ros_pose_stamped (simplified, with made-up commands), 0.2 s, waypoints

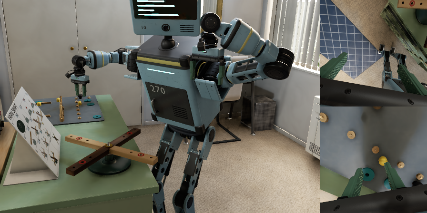R 154 -636 87, 1 0 -100, 18 -98 0, 47. L 320 351 368, 0 -1 -100, 0 -100 1, 110. Base. Camera 1346 941 643, -75 -59 -31, -62 78 1
right_pose: {position: {x: 0.1543, y: -0.6361, z: 0.0871}, orientation: {x: -0.996, y: -0.088, z: -0.005, w: 0.000}}
right_gripper: {position: 0.0467}
left_pose: {position: {x: 0.3196, y: 0.3511, z: 0.3685}, orientation: {x: 1.000, y: -0.001, z: 0.002, w: 0.004}}
left_gripper: {position: 0.1100}
base: {forward: 0.0000, left: 0.0000, turn_left: 0.000}

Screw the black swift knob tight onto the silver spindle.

right_pose: {position: {x: 0.1209, y: -0.6785, z: 0.0831}, orientation: {x: -0.996, y: -0.090, z: -0.003, w: 0.000}}
left_pose: {position: {x: 0.3195, y: 0.3511, z: 0.3684}, orientation: {x: 1.000, y: 0.000, z: 0.000, w: 0.001}}
base: {forward: -0.0003, left: 0.0001, turn_left: 0.000}
